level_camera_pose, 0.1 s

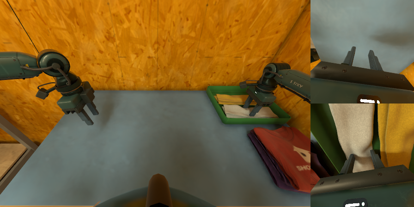R 472 419 442, 0 100 -1, 3 1 100, 48. L -235 331 310, 14 99 0, 3 -1 100, 39. Base. Camera 1245, 0 65 76, 100 0 0
R618605360500600499503501600048 L441583328514599500503499600039 B500500500

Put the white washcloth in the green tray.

R618603361500600499502501600047
